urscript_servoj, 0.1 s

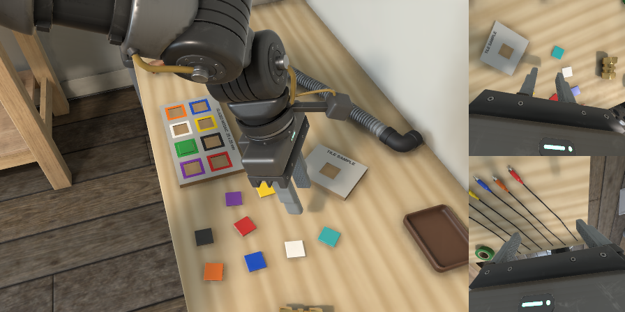R joints 127 -7 -119 89 -57 37 -173, 498 23 114, 0 0 -100, 0 -100 0, 110. L joints -36 124 13 94 -37 27 89, 534 524 58, 27 -21 -94, -60 -80 0, 37. Torso joints 568. Camera 374 209 526, 15 65 -74, 96 -28 -5
servoj([2.2194, -0.1171, -2.0684, 1.5565, -0.9948, 0.6509, -3.0111]) # right
rq_move(0) # right
servoj([-0.6297, 2.1723, 0.2190, 1.6399, -0.6511, 0.4795, 1.5514]) # left
rq_move(170) # left
set_torso([0.568])

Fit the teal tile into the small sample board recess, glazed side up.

servoj([-0.7369, 2.2496, 0.2862, 1.6092, -0.5859, 0.5159, 1.5101]) # left
